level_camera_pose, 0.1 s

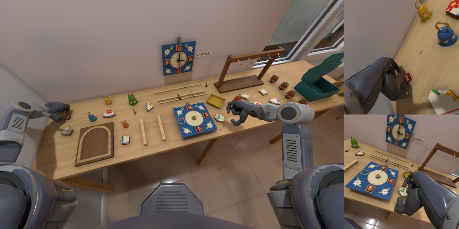R 269 498 331, -34 94 0, -17 -6 98, 19, tips 17 23 107, 17 71 108, 6 44 74, -10 40 66, -22 39 59. L -629 619 420, -20 98 3, -16 0 -99, 18, tips 16 -24 106, 17 -70 107, 6 -44 74, -10 -40 66, -21 -39 60. Base. Head 0 55. Camera 1488, 0 82 57, 100 0 0
R567624333466594500483494598019t500500500i500500500m500500500r500500500l500500500 L343655355480598503484500401018t500500500i500500500m500500500r500500500l500500500 B500500500 E500500

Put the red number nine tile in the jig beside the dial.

R567624333466594500483494598020l501500499 L343658355479598503484500401018
